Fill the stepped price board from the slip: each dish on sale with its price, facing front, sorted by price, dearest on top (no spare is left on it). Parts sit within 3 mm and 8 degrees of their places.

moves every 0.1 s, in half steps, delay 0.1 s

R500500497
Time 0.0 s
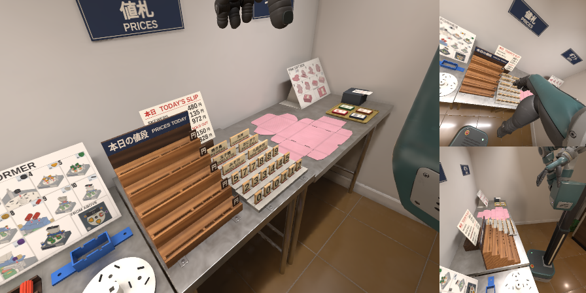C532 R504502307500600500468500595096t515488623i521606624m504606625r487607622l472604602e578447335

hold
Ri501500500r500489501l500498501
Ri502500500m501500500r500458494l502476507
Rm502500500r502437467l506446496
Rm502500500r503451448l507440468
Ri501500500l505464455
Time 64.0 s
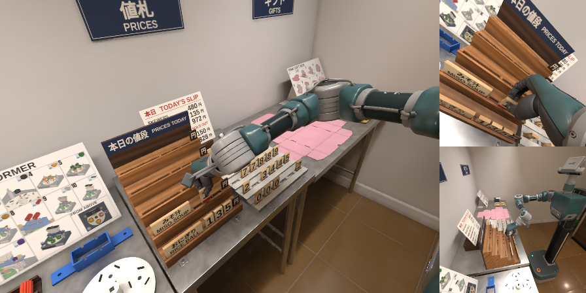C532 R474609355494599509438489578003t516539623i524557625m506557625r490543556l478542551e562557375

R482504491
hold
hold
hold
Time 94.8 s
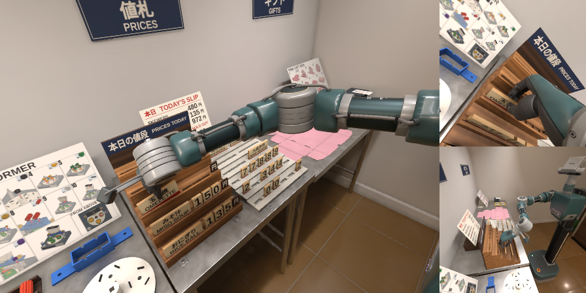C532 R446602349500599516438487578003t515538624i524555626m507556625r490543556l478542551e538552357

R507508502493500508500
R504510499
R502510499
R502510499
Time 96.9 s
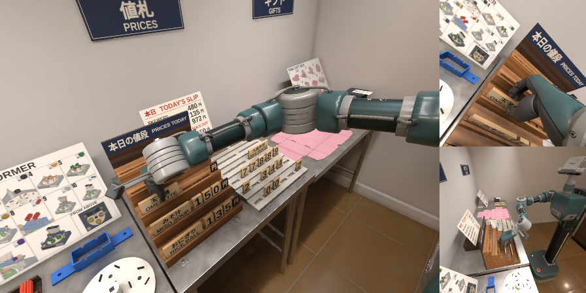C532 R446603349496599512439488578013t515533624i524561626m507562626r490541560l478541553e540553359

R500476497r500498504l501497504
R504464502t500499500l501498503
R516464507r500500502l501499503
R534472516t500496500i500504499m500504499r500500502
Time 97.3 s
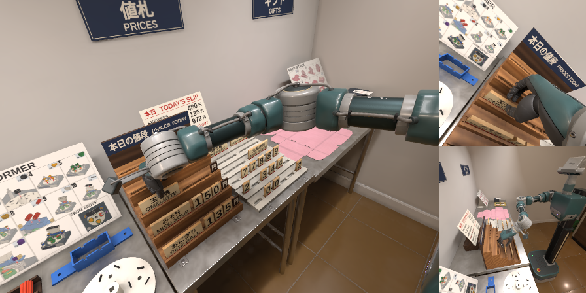C532 R447598350496599512439488578014t515532624i524561626m507562626r490539564l479538558e541550361

R556480524t500496500r500501501
R575490532498498501500i500503500m500503500r500501501e565496555
R590498535e579498560
R598508539e586504556
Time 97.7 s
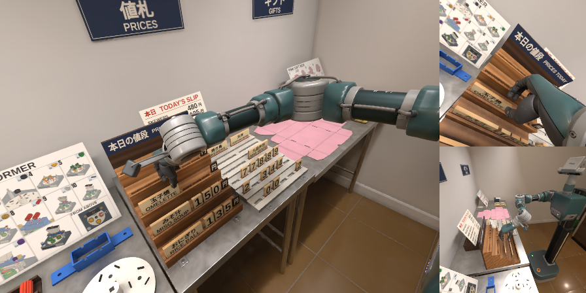C532 R460594356495599512438487578022t515529624i524565625m507566625r490540566l479539559e554549372

R601516539e593508551
R600520540500500500500e598510544
R598524542e603512538
R596530543e608516531
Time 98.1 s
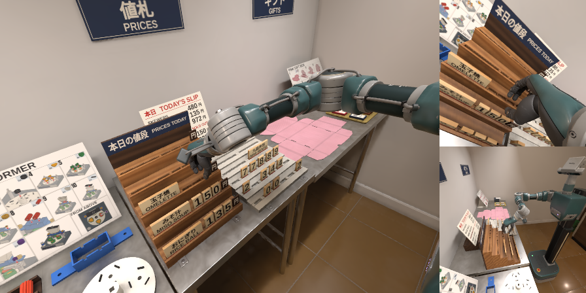C532 R482597365494599512438487578022t515529624i524565625m507566625r490540566l479539559e576551382

R594534543497500500500e609514523
R590538545e611512516
R589540549500498500500e612510508
R586542552500498500500e610512499
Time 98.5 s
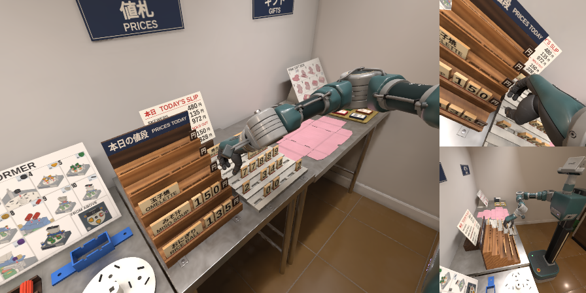C532 R502605375493599511438488578022t515529624i524565625m507566625r490540566l479539559e600554385

R584542553e607506493
R580542551e598500488
R572540545500500500500
R559532537
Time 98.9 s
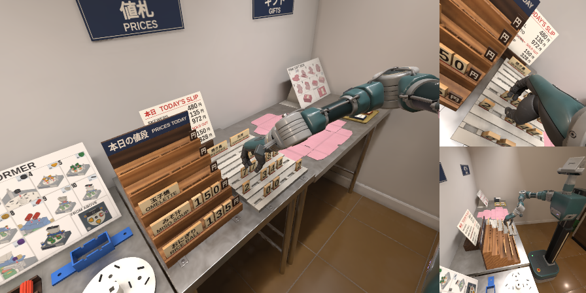C532 R520615387493599511438487577022t515529624i524565625m507566625r490540566l479539559e621555382

R541524526
R524514514
hold
hold
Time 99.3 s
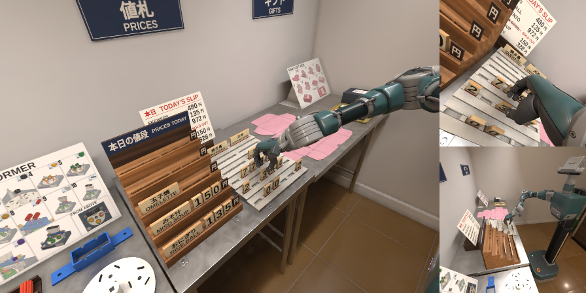C532 R529619393493599511438487577022t515529624i524565625m507566625r490540566l479539559e628555380

R499498498
hold
R499502498
R497514497
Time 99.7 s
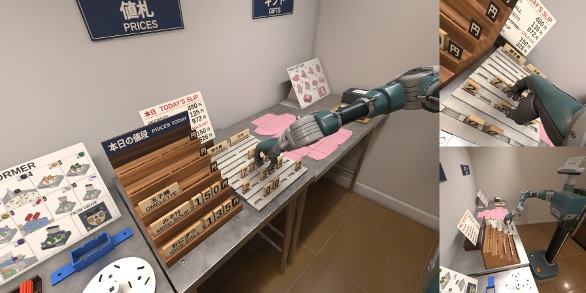C532 R528620393493599511438487577022t515529624i524565625m507566625r490540566l479539559e628555380

R497522497498500501500
R499522496
R500518497t500504500i500496500m500495500
Rt501504499i499497499m500498499
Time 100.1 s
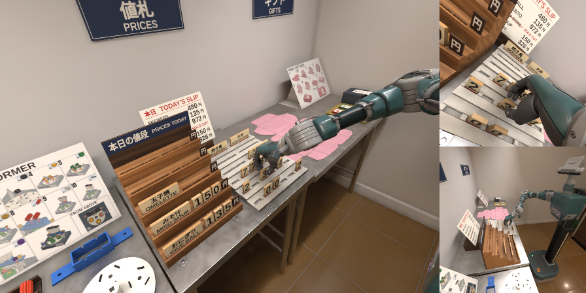C532 R528624393493599510438488577020t515529624i524564626m507564625r490540566l479539559e627558380

R499502498t500501500i500498500m500499500
Rt500501500i500499500m500499500
Rt500505499i500497499m500496499r500500499l500501499
Rt500502500i500496500m500496500r500500501l500500501
Rt500502501i500496501m500496501r500500501l500500501
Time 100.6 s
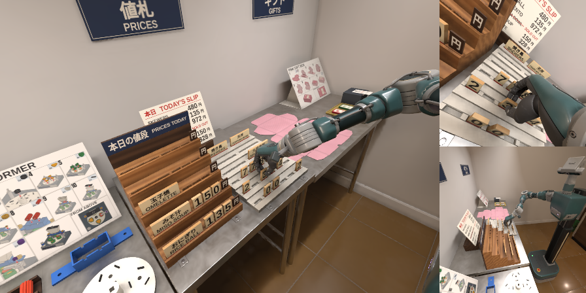C532 R528625393493599510438488577011t515534623i524560625m507561624r490540565l479539559e627558380

Rt500501501i500497501m500496501
Rt500503501i500494500m500495500
Rt500505500i500493500m500494500
Rt500501500i500495500m500497500
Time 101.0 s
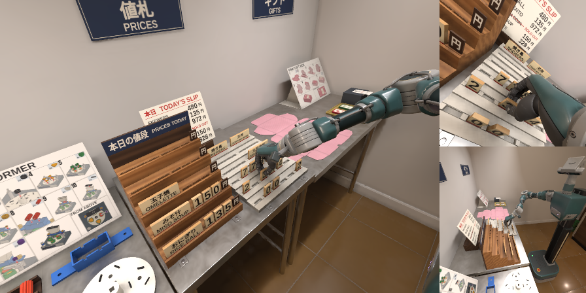C532 R528625393493599510438488577006t515535625i524555626m507556626r490540566l479539560e627558380

Rt501508497i499496498m499497498r500500499l500500499
Rt501515494i498494496m499495496r500500497l501500497
Rt502521492i498494496m499493496
R499492496t503519493i498493496r500500497l501501497
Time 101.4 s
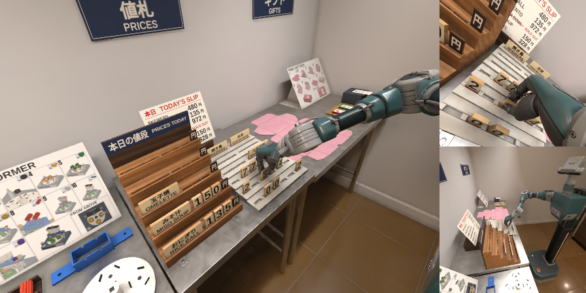C532 R528625393493599510438488577003t515536624i524554626m506555625r490540564l479539558e627558380

R498474494r500500497l501500497
R488456492t502517494i498491496r500500497l500500498
R472448487r500500497l500500498e478480510
R451444478e454478516
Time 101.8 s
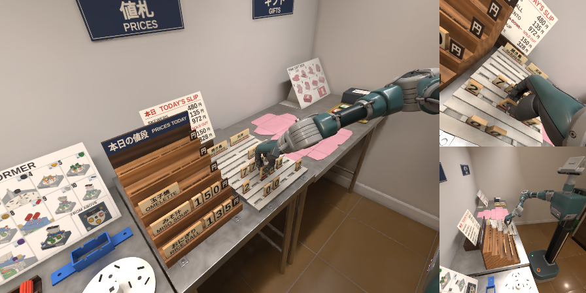C532 R526618392493599510438488577003t515537624i524554625m506555625r490540561l479539555e625555381

R438440471m500492496r500501497l500501498
R428440465
R419442460500500497500
R412446458r499501498l500501499e399484509
